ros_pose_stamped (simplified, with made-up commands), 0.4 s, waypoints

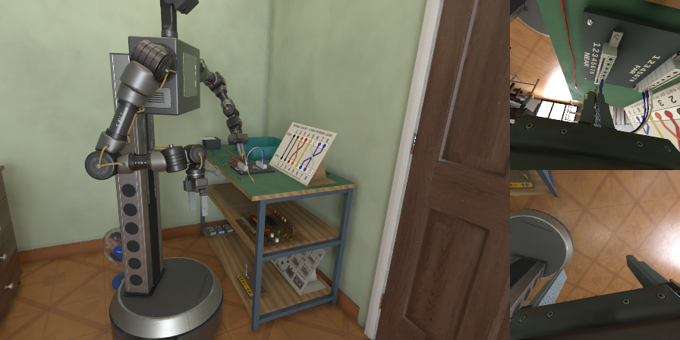R 224 -274 805, 11 -19 -98, 56 -80 22, 110. L 327 348 878, 29 -60 -74, 91 42 2, 5. Base. Camera 459 -1265 1265, -3 96 -28, 100 5 5
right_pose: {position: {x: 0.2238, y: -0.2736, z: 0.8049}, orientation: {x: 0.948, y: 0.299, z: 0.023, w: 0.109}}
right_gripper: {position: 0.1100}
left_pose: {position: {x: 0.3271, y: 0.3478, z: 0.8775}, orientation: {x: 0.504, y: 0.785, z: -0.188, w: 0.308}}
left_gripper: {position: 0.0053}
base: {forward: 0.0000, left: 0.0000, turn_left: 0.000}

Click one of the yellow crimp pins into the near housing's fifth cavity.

right_pose: {position: {x: 0.2243, y: -0.2738, z: 0.8047}, orientation: {x: 0.948, y: 0.299, z: 0.023, w: 0.109}}
left_pose: {position: {x: 0.3373, y: 0.3532, z: 0.8649}, orientation: {x: 0.498, y: 0.786, z: -0.197, w: 0.310}}
left_gripper: {position: 0.0002}
base: {forward: 0.0002, left: 0.0001, turn_left: 0.000}
